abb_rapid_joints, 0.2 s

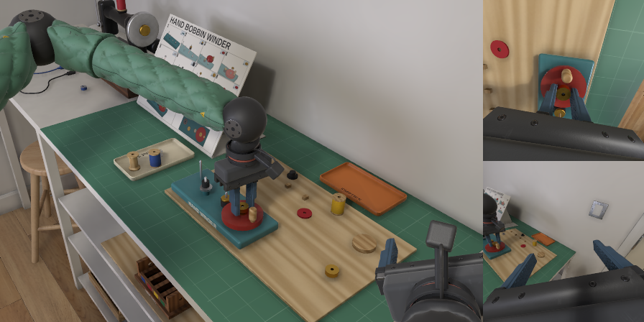R joints 13 56 20 138 -114 60 -10, 626 -396 300, 89 42 -17, 45 -79 43, 110. L joints 105 33 -105 109 -81 80 -28, 713 39 63, 0 0 -100, -98 21 0, 26. Torso joints 499. Camera 129 -547 716, 59 60 -54, 71 -70 1
T_ROB_R: MoveAbsJ [13.4,55.7,20.3,138.1,-113.9,60.0,-9.8], vmax, fine, tool0;
T_ROB_R: g_MoveTo 110.0;
T_ROB_L: MoveAbsJ [104.7,32.6,-104.8,108.7,-80.6,79.6,-28.2], vmax, fine, tool0;
T_ROB_L: g_MoveTo 26.1;
Set_torso [498.9];

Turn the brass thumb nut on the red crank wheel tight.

T_ROB_R: MoveAbsJ [13.6,55.8,20.2,138.1,-113.8,60.0,-9.7], vmax, fine, tool0;
T_ROB_L: MoveAbsJ [103.7,32.9,-103.6,108.8,-81.4,80.2,-56.1], vmax, fine, tool0;
T_ROB_L: g_MoveTo 14.3;
Set_torso [497.7];
